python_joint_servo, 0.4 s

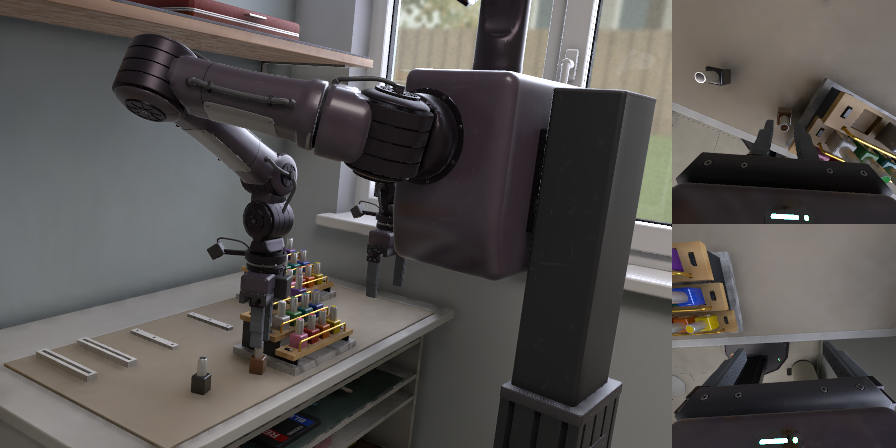R joints 114 48 -127 131 -66 0 -22, 345 -188 118, 0 0 -100, 17 -99 0, 110. L joints 103 37 -124 122 -63 -4 21, 363 142 72, -1 0 -100, 49 -87 0, 29. Torso joints 745. Base. Camera -401 857 470, 64 -75 -18, -74 -66 9
right.servo_j([1.989, 0.839, -2.220, 2.295, -1.145, -0.008, -0.377])
right.gripper.move(0.110)
left.servo_j([1.791, 0.639, -2.159, 2.126, -1.093, -0.078, 0.361])
left.gripper.move(0.029)
torso.move(0.745)
base.move(0.000, 0.000, 0.000)

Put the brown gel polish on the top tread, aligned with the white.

left.servo_j([1.744, 0.625, -2.179, 2.094, -1.061, -0.126, 0.340])
left.gripper.move(0.009)
